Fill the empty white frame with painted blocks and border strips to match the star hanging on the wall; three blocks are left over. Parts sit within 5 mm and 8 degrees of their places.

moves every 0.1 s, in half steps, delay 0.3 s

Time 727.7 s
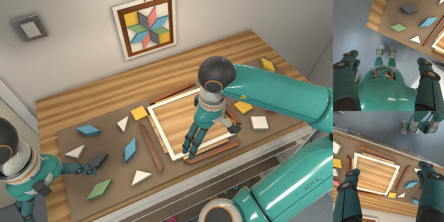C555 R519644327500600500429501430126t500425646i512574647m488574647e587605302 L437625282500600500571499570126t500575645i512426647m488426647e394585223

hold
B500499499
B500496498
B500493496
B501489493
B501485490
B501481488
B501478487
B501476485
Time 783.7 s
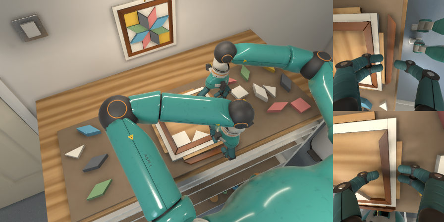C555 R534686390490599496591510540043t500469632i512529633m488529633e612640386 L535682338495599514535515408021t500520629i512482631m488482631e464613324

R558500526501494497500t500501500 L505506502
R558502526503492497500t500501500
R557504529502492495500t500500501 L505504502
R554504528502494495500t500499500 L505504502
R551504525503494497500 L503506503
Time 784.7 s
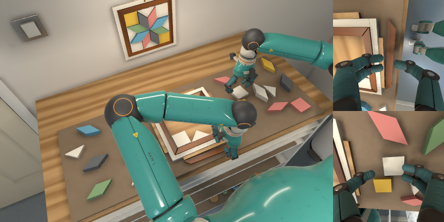C555 R562685404498600499586502551055t500463634i512536635m488535635e633637383 L538684339495599514535515408021t500520629i512482631m488482631e467615326

hold
hold
L500514500
L500530500
L500536500
L500534500
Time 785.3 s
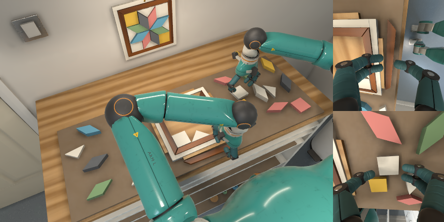C555 R564685405500600500586500552055t500463634i512536635m488535635e635637382 L538684340495599514535515408021t500520629i512482631m488482631e467616327

L499524498
L499514498
L500506500
hold
hold
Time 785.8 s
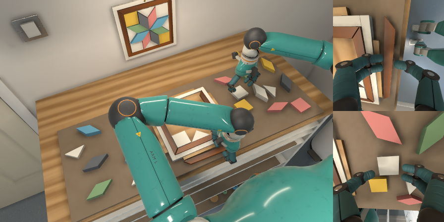C555 R564685405500600500586500552055t500463634i512536635m488535635e635637383 L538692340494599514536515408021t500520629i512482631m488482631e468620329

Lt500495500i500504500m500504500
Li500505500m500505500
Lt500495500i500505500m500505500
Lt500496500i500502500m500502500
Lt500499498i500502498m500502498
Lt500498498
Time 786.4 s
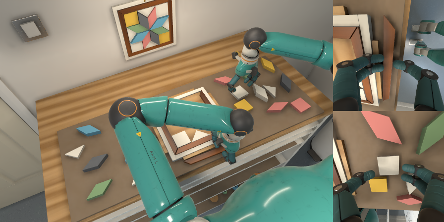C555 R564685405500600500586500552055t500463634i512535635m488535635e635637382 L538693340495599514535515408015t500517629i512484631m488484631e468621329

L500500500t500497497i500504498m500504498
L500488500
L499474503t500496498
L494464511t500495498i500504499m500504499
L488458524m500505498
L478462546t500494497i500505498
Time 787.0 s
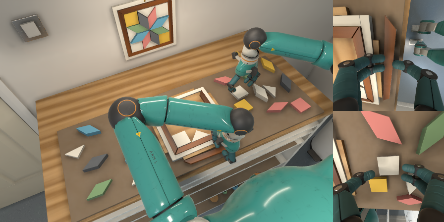C555 R564685405500600500586500552055t500463634i512535635m488535635e635637383 L538691340495599514535515408014t500516629i512485630m488485630e468620329

L467472563e481490484
L460484577500498500500t500493496i500506497m500506497
L459492586500498500500
L456498589t500492496i500507497m500507497
L456500587500498500500
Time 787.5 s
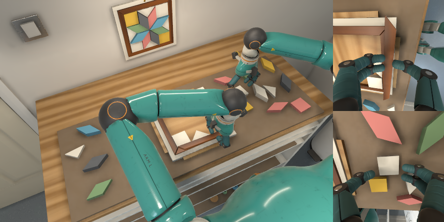C555 R564685405500600500586500552055t500463634i512535635m488535635e635637383 L531682353495599514536515408013t500516629i512486631m488486631e462616324

L456500587500498500500t500491495i500508496m500508496
L456502587500498500500
L456510587e511514511
L457516586500498500500e519516516
L461520580
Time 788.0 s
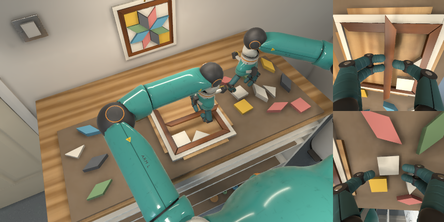C555 R564685405500600500586500552055t500463634i512535635m488535635e635637383 L519681378495599513538514408013t500516630i512486631m488486631e462621325

L464522571
L474514552
L485506532
L493500514
L497500503
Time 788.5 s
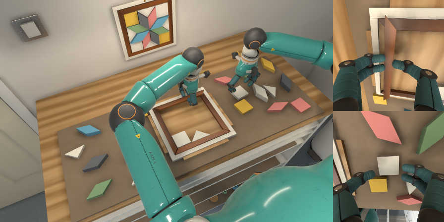C555 R564685405500600500586500552055t500463634i512536635m488535635e635637382 L509686398495599512538513409013t500516630i512486631m488486631e467627330

hold
L500500500500498500500
hold
R500502500
R500510500 L500502500503500503500i500507497m500507497
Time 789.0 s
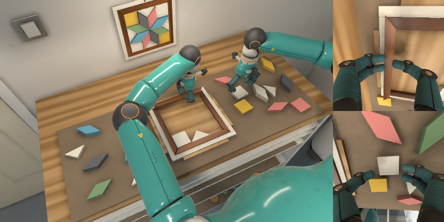C555 R564685405500600500586500552055t500463634i512535635m488535635e635637382 L508686399495599513539514409013t500516630i512486631m488486631e468627330

R498518501 L500506500508500503500t500492496i500506497
R498518501 L500506500m500506497
R500516500 L499506498503498501500t500493496
R502514499 L500508500
R500514500 L502510499
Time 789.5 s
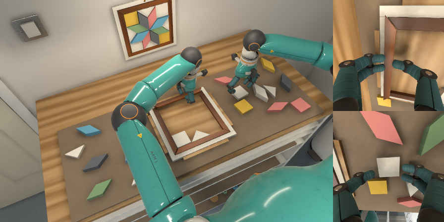C555 R564687405500600500586500552055t500463634i512536635m488535635e635638383 L508687400493599516539517410013t500516630i512486631m488486631e467627330

R500512500 L501508497
R500512500 L503504497
R500512500 L501502497i500505497
R500510500 L502504499
R500506500 L501506502
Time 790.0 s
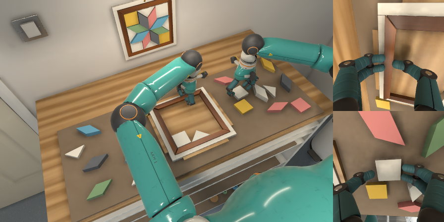C555 R564691405500600499586500552055t500463634i512536635m488535635e635639383 L508689399493598516540518410013t500516630i512486631m488486631e467628330

R500504500 L499508503
L498508501
L500506500
hold
Rt500503498i500496495m500496496 Lt500495497i500504498m500504498
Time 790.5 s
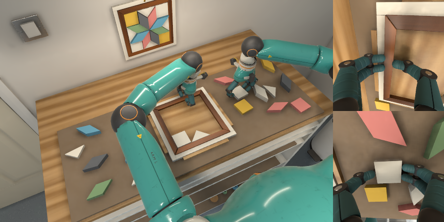C555 R564693405500600499586500552055t500463634i512536635m488535635e635640383 L508691399493598516540518410013t500516630i512486631m488486631e467629330

Rt500505495i500495495m500495496 Lt500498499i500501499m500502499
Rt500505496i500495496 Lt500501500i500499500m500499500
Rt500500501i500496498m500496498 Lt500503500i500498500m500498500
Rt500499503i500500501m500500501 Li500497500m500497500
Rt500501502i500499500m500499500
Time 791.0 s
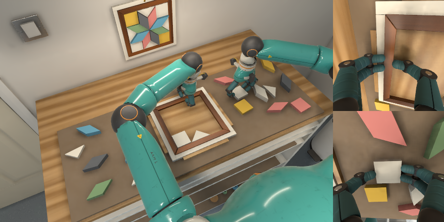C555 R564693405500600500586500552047t500467630i512531631m488531631e635640383 L508691399493598516540518410014t500516630i512485631m488485631e467629330

Rm500500501
Rt500505497i500497499m500497499
hold
Rt500504497 L500492500
R500500500 L498482501t500503500i500497500m500497500
R500498500i500496499 L491472499497500499500t500511501i500488500m500488500
R500496500t500505498m500496499 L481468495495500498500t500517504i500482504m500482504
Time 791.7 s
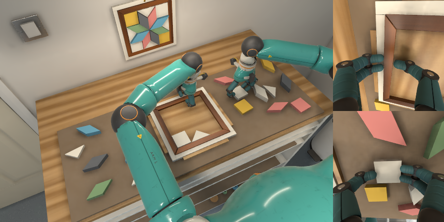C555 R564693405500600500586500552046t500467631i512530631m488530631e635640383 L508691399493598516540518410019t500519630i512482631m488483631e467629330

R500486500 L465472488495498498500i500485504m500485504
R497474499 L449480482495496498500t500509503
R488464496t500506497i500495498m500495498 L439488477495496498500
R471460492500502500500 L432494476495496498500
R447464487500504500500 L429498475495496498500
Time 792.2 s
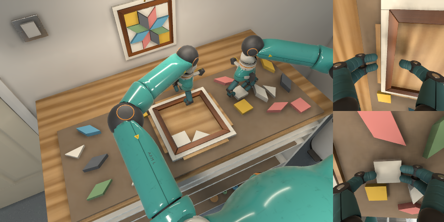C555 R564690405500600500586500552046t500467631i512530631m488530631e635639383 L502684397494599513541514410051t500534633i512466634m488467635e462625327

R428474482500506500500e436488513 L429500475494496496500
R413484477502508499500e423490512 L430500477494496496500
R404492476502508499500e411494508 L430500477495496498500e466494470
R401504475500508500500 L430502477495496498500
R403516475500508500500 L432504476495496498500
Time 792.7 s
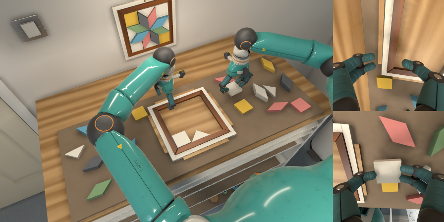C555 R551682402500600500587500549046t500467630i512530631m488530631e621636385 L483683391497600508545509411054t500536634i512465635m488465635e451626318

R410524476500508500500 L436506476493498499500
R421522480501508502500 L442504480495498498500
R443514487 L460502486495498498500
R464506491500502500500 L475500493495498498500
R483502496500502500500 L488500498
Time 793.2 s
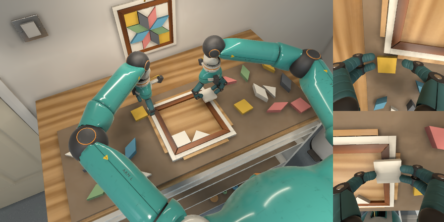C555 R527684395501600500591499542046t500467630i512530631m488530631e601637385 L467683385498600503547504412054t500537634i512465635m488465635e444626312

L497500499
hold
hold
R503506501 L499510498
R503512501502498499500 L501520497
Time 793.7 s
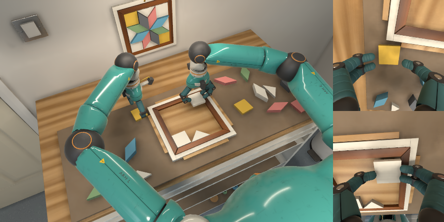C555 R518686393500600500592500540046t500467630i512530631m488530631e592638384 L460684383500600500548500412054t500537634i512465635m488465635e442627310

R502514499 L501526497
R500512500 L500526500
R501512502 L500524500
R502510504 L500520500
R502508504 L500512500
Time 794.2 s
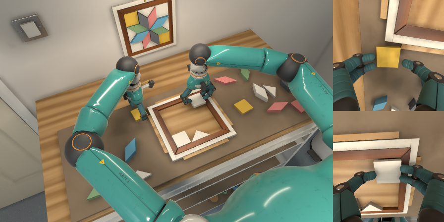C555 R519689393501600501591499541046t500467630i512530631m488530631e592639384 L460689382500600500548500412054t500537634i512465635m488465635e442629310

R501506502 L500506500
hold
hold
Rt500505499i500496499m500496499 Lt500497498i500504496m500504496
Rt500502500i500499500m500499500 Lt500494495i500505495m500505495
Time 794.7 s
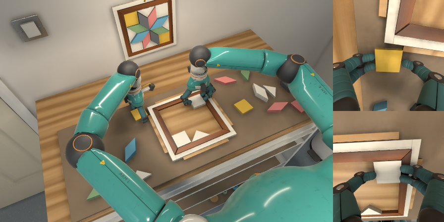C555 R519691394501600501591499541046t500467630i512530631m488530631e593640384 L460692382500600500548500412054t500537634i512465635m488465635e441630310

Rt500499501i500501500m500501500 Li500505496
R501500502t500499501i500502500m500502500 Lt500499499i500499500m500499500
Lt500501502i500500501m500500501
Ri500503502m500503502 Lt500500503i500501501m500501501
R500498500i500502502 Lt500498501i500503499m500503499
R500492500 Lt500497499
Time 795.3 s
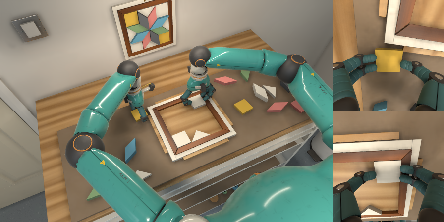C555 R519691394500600501591499541047t500466631i512531631m488531631e593640384 L460692382500600500548500412046t500532630i512469631m488469631e441630310

R502484499t500498502i500502503m500503503 Li500502498
R512478497 L500500500t500497497i500503499m500503499
R527474493500498500500 L500496500
R550478490500496500500 L500486500
R573482488498494501500 L503474501t500496498
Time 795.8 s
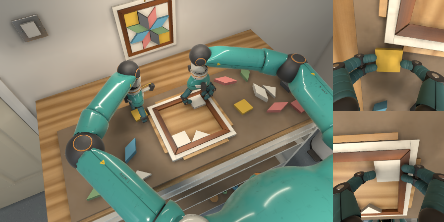C555 R520688394501600501591499541053t500465633i512534634m488535634e594639384 L460691382500600500548500412046t500533632i512469631m488469631e441630310

R589490485498494501500 L515464500500502500500
R597494484500494500500 L534460499500504500500t500495498i500504499m500504499
R599500483499492498500 L561470497500506500500
R597504484497492499500 L585484496500508500500t500494497i500505498m500505498e522484521
R591506485498494501500 L595504496498510501500e525492524
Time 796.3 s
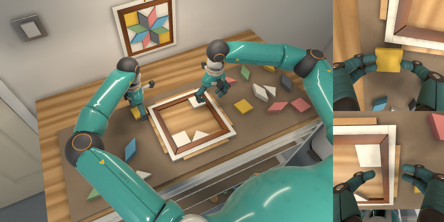C555 R537684391500600501590500545055t500464634i512535635m488536635e614637386 L463685382500600500547500412046t500533630i512469631m488469631e442627310

R581506487498494501500e580490480 L592516497500508500500e526502526
R559502491499494498500 L570516497499506498500e522502523
R535500495 L544506497499504498500e514502514
R516502496 L519504499e507502508
L504502500500502500500
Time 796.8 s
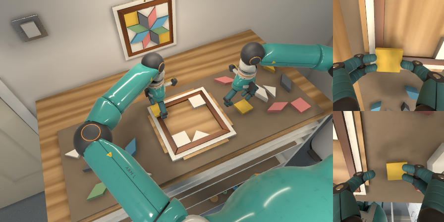C555 R560685387499600500587500550055t500464634i512535635m488536635e635636383 L483684381500600500541500409046t500533630i512469631m488469631e447626315

hold
hold
R500510500 L500506500
R500520500 L500512500
R500526500 L500514500
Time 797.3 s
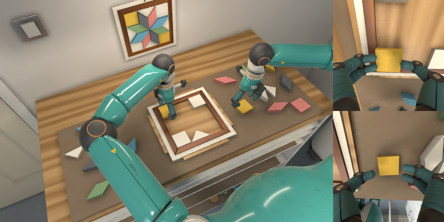C555 R565685386500600500586500551055t500464634i512535635m488536635e639635381 L489685381500600500539500408046t500533630i512469631m488469631e450625317

R500526500 L500512500
R500524500 L498510501
R500520500 L496510502
R500514500 L496508502
L498506501
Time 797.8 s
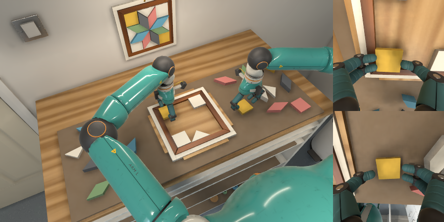C555 R565690386500600500586500551055t500464634i512535635m488536635e639638381 L489688381500600500539500408046t500533630i512469631m488469631e449627318

R501502502
hold
hold
Rt500503498i500496496m500495496 Lt500495499i500504499m500504499
Rt500506496i500495496 Lt500498500i500501500m500501500
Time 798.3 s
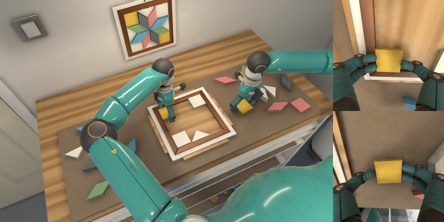C555 R565693386500600500586500551055t500464634i512535635m488536635e640639381 L489690381500600500539500408046t500533630i512469631m488470631e449628318

Ri500495496m500495496 Lt500501501i500499500m500499500
Rt500499501i500501500m500501500 Lt500501501i500498501m500498500
Rt500499502i500500501m500499501
Rt500501502i500499501m500499501 Li500498502m500497502
Rt500503500i500497499m500497499
Rt500503498 L500492500m500499501
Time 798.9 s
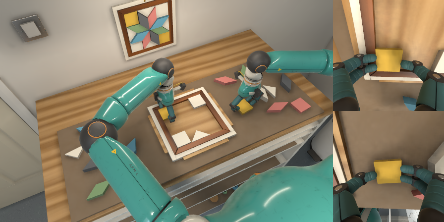C555 R565693386500600500586500551048t500467631i512532631m488532632e640639381 L489690381500600500539500408048t500534631i512468631m488469631e449628318

R500500500 L499486498
R500498500m500498499 L495478489
R500496500t500503498m500498498 L491474473500498500500t500496498i500504498m500504498
R499486498i500497499m500497499 L482478451500496500500t500495498i500505498m500505498
R497474499t500504497 L475484433500496500500
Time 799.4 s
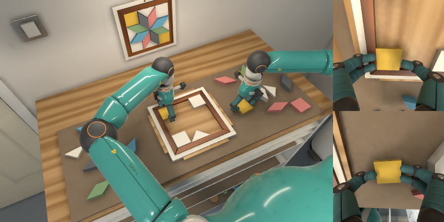C555 R565692386500600500586500551046t500467631i512531631m488531631e640639381 L488687381500600500539500408050t500534631i512467633m488467632e449626317

R491464493t500505497i500496498m500496498 L471490417500496500500i500504499m500505499
R479460485500502500500 L467496408499494498500t500495500i500505500m500505500
R462464475500504500500 L466498406499494498500t500498500i500501500m500501500
R446474464499506498500t500506498i500495498m500495499 L466500406498496501500t500497500i500501500m500500499e459488415
R436486455500506500500 L466500406498496501500i500502500m500502500e467486414
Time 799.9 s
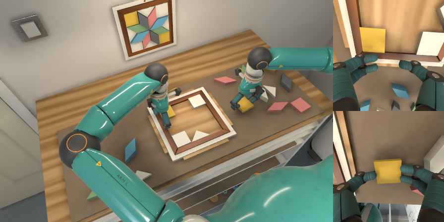C555 R564686385500600500586500551046t500467630i512531631m488531631e637636382 L482683364500600501542501409040t500529629i512472631m488472630e437623301

R430494451500508500500 L466500406497494499500t500501500m500502500e471488408
R428506450500508500500 L468502405499494498500t500498499i500504499m500504500
R428516451500508500500 L469504407500494500500t500499500i500501500m500502500
R434520455498508501500 L470506415i500502500
R443516461498506501500 L474504426498496501500i500500501
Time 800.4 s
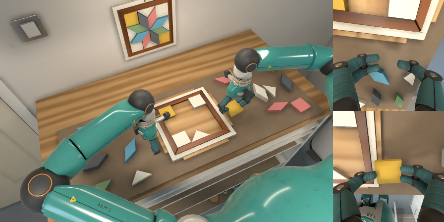C555 R548681374500600500589500545046t500467630i512531631m488531631e618636386 L473683338500600500547500412034t500526629i512475631m488475630e427620275

R457510470500504500500 L480502446
R473506481 L488502464i500499500
R488502492501502502500 L493502483
L498500496
hold
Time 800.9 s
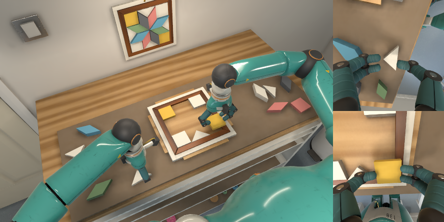C555 R533685363501600500592499540046t500467630i512531631m488531631e603638386 L466684318500600501550501413031t500525629i512477631m488477630e426620254

L501500502500498500500
hold
hold
R500508500502500499500 L499510498
R500514500503500497500 L499520498
